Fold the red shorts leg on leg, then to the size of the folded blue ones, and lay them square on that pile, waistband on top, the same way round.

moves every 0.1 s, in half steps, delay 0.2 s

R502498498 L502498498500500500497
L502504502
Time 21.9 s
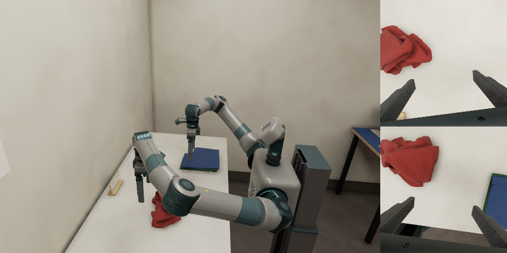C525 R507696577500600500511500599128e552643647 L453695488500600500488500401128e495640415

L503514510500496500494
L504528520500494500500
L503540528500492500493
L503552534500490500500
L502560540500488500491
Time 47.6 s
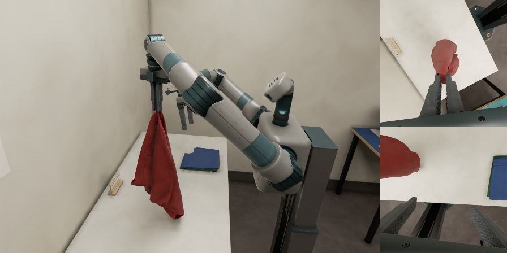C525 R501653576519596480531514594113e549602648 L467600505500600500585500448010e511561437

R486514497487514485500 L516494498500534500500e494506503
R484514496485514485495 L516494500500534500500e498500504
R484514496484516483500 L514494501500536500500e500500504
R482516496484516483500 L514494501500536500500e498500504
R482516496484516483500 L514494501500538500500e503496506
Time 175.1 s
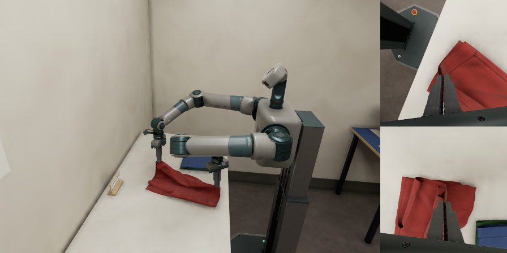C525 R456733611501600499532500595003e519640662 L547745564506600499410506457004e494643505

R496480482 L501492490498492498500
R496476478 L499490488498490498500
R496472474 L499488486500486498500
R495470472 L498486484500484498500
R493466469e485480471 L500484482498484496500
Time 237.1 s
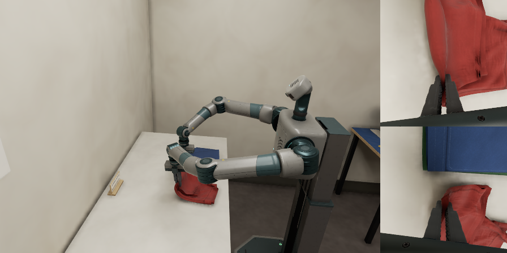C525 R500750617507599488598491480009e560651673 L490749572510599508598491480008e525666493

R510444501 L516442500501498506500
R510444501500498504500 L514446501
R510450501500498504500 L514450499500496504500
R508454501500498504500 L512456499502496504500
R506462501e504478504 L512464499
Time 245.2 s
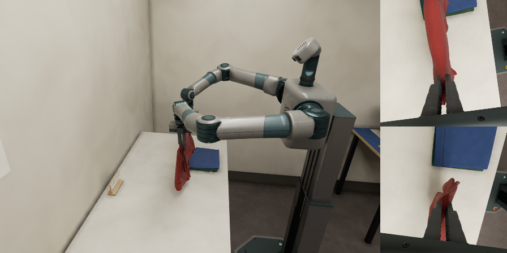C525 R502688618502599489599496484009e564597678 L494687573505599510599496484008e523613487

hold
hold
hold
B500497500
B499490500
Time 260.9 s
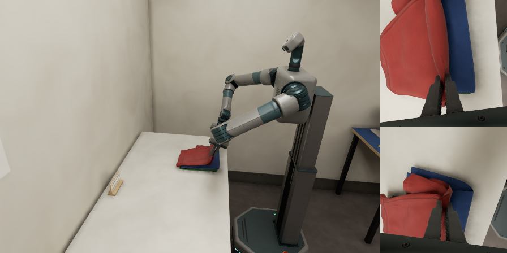C525 R551746691469595493595530489008e594637764 L545746645470595513594531489008e548653559

R518502498 L518504496500500504500
R520504498500500504500 L520506496
R522506498 L524508496500500504500
R524508496500500504500 L524508496500500504500
R526508496500500504500 L526510496500500504500
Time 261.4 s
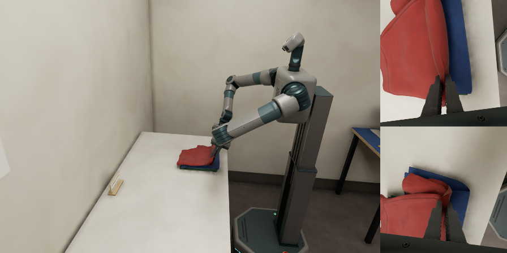C525 R554748691467594493594532489008e596639765 L548747645468594514594533489008e550655558

R526508496500500504500 L524510496
R526510496500500504500 L524510496500500504500
R522510498 L522510496
R520510496 L522510496
R518508496500500502500 L516508497
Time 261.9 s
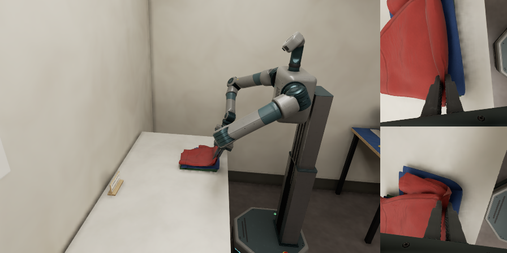C525 R559750691465593493593534489008e599643766 L552750645466593514593535489008e551658559

R514506497 L514506497
hold
hold
L504498498500500502500
hold
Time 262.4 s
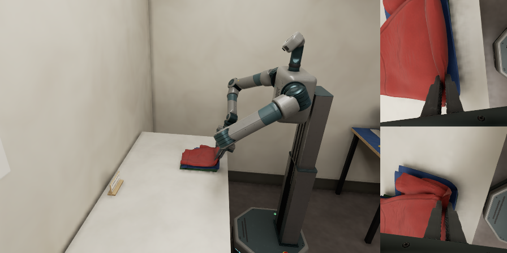C525 R561751691464593493593535489008e600645766 L554751644466593514593536489008e552660559

hold
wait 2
L504500498
R504502498 L504502498500500498500
R504504498502500496514e487494495 L504506498500500496514
R506506497e485492495 L504506498499500494500
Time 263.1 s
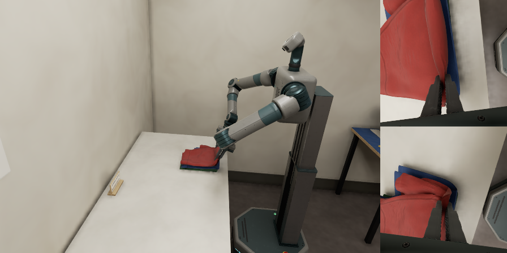C525 R561751691464593493593535489008e600645766 L555751644465593514592537489008e553660559

R504502498499500494516 L504504498499498494527
R506498497499500494500 L504498496499498494500
R504494498499500494514 L506494497499500494514
R508490497499500494500 L508490497499500494500
R508488497499498494503 L508488497499500494503
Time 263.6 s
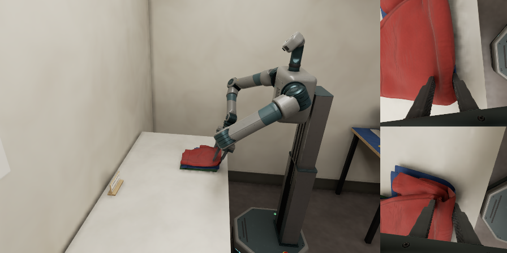C525 R562752690468594493594531489052e598643765 L555752644469594513594533489052e552660559

R508482497499500494500 L508482497499500494500
R508476497499500492505 L508478497499500492504
R508470497499500492500 L508470497499500492500e486474499
R508464497499500490506 L508464497499500490506
R508460497499500488500 L508460497499500488500
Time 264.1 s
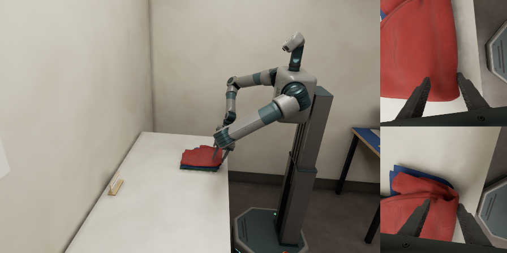C525 R563749690472596492596527489060e597640766 L557749644474596513595528489059e551658558

R508454499499500488507 L508456497499500486507
R508450497499500486500 L508450497499500486500
R506446497499500486508 L506446499499500486508
R498442498499500486500e480448502 L500442498499500488500
R494440499499500488508e480446500 L494440501499500488509
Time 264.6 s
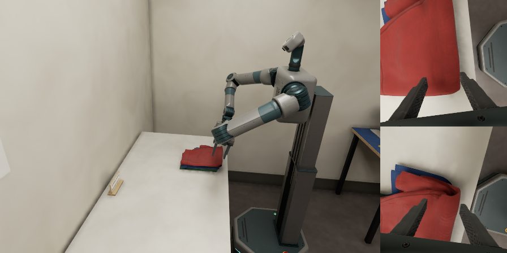C525 R564741690480598492597519489081e596634767 L558741644481597512597520489080e548652558

R484438500499500490500 L486438499499500490500
R478438500499500490509 L478436502499500490509
R470436501499500490500 L470436501499500490500
R464436501501500488509 L464434503499500490509
R460434502501500488500 L462434504499500488500
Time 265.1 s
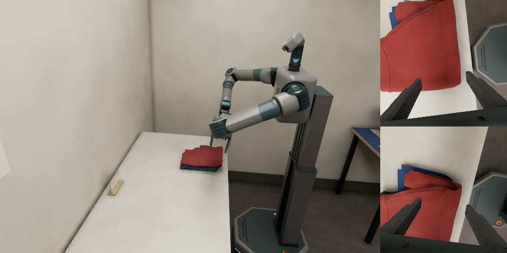C525 R560728691488599491599511488098e593622768 L554728644490599511599512489098e544642556

R458434502499500490506 L460434504499500488505
R460434502499500492500e483448494 L460436502499500490500
R462436502499500492503 L462436502499500494504e486450499
R462438502 L464438501500500496500
R462440502500500496504 L462438504500500496503
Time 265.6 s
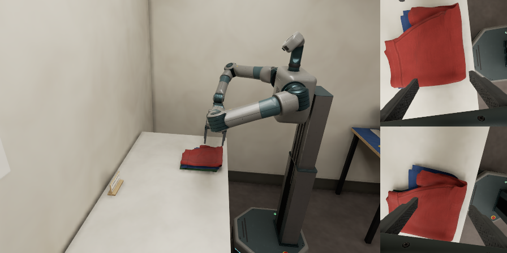C525 R553716691495599490599504488116e590614767 L547716645496599510599505488116e541634555

R462442504 L462442504
R462444504500500498503 L462444504500500498503
R464448503 L464448503500500498500
R464450501 L466450501500500498503
R466454501500500498500 L468454501
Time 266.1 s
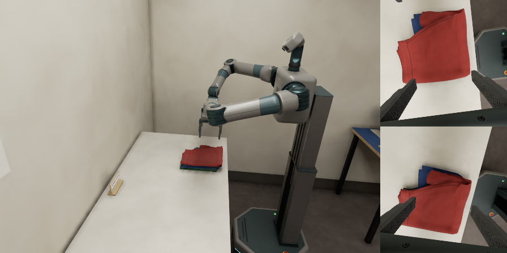C525 R544704693498599490599501488123e588604766 L538703646499599510599502488122e539624555

R468458501500500498504 L470456501
R472464501 L472462501
R476466500 L476468500500500500503
R478470500 L478472502
R482476500 L484476502
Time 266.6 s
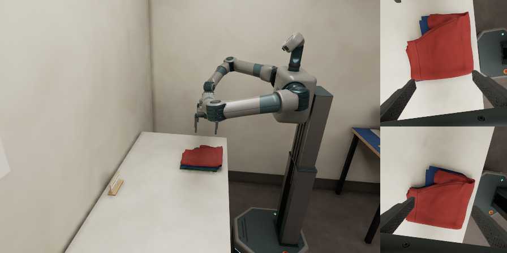C525 R537696693499599489599500489127e586601765 L532695647500600510599501488128e538619556

L490484499
R496492498
hold
hold
hold
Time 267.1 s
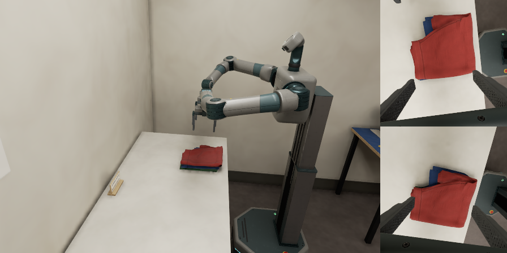C525 R535693693499599489599500489127e586599764 L529693647500600510599501488128e538617556

R510504497e493498493 L508504497
R516510495 L516510495
R524516494 L523518492
R527520491 L527522491
R533526491 L531528491
R535532491 L535532491500500500496
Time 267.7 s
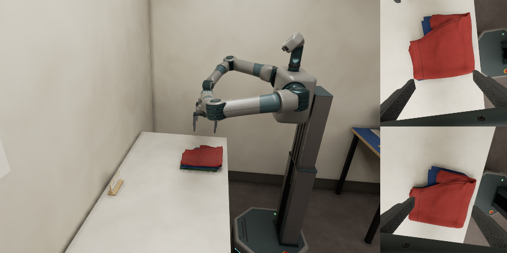C525 R537695693499599489599500488127e586599764 L531694647500600510599501488128e538618556

R539538490500500502500 L539536488500500502500
R541540488500500502496 L541540488
R543544488 L543546488
R543546486500500502500 L543548488500500502497
R543550488 L543552488
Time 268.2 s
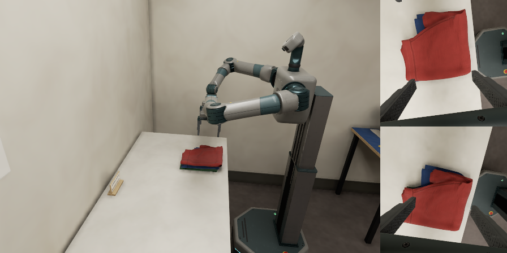C525 R545703691498599489599501488123e587604765 L539703645499600510599502488124e539624554

R543552488500500502497 L543554488500500502500
R543556488500500502500e498534496 L541556488500500502500e510536495
R541558488500500504500 L539558488500500504497e510536497
R537560488 L537560488e512540497
R535562489500498504497 L535564491e512542499
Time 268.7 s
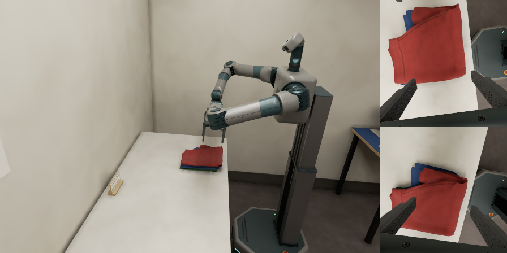C525 R553714689496599490599503488120e588611766 L547714643497599510599504488118e541631553

R531562491 L531564491502500502500
R529562493 L527564491502500502497
R526562494500500502500 L523564492500500504500
R522562494500500502496 L521564492
R516562495500502504500 L518562494
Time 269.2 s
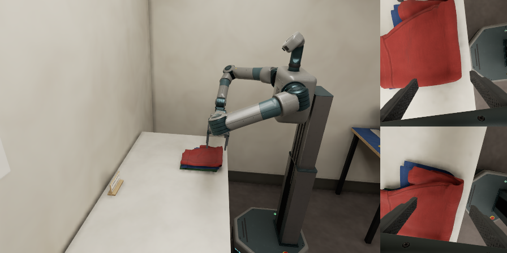C525 R558726688495599490599504489117e588618765 L552726642496599511599505488115e543638553

R514562497e497540486 L514562495500500502497
R510560497 L508560497
R506558497500500502500 L506560497502500502500
R504554496 L502556498
R502552498 L502554498
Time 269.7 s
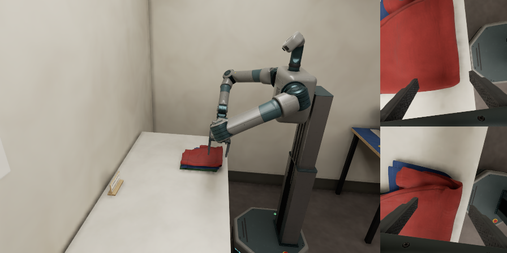C525 R561739688493599490599506488113e588627763 L555739641494599510599507489112e546647554

R502548498 L500550498
R502546500 L502548498
R502542498 L502542498
R502538498 L502538496
R502532498 L502532496
